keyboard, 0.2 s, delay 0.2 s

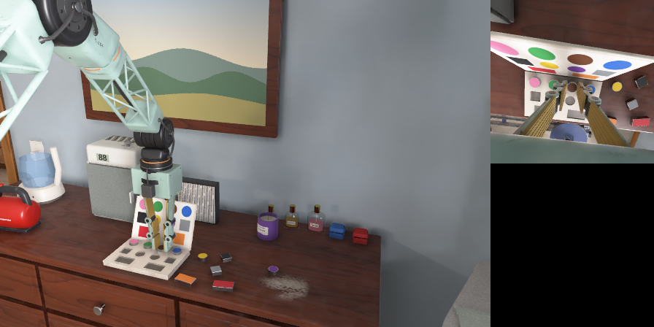R -242 616 1032, 0 100 0, 95 0 -32, 27. Camera 660, 0 33 94, 100 -1 0

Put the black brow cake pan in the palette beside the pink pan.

> r2 z9
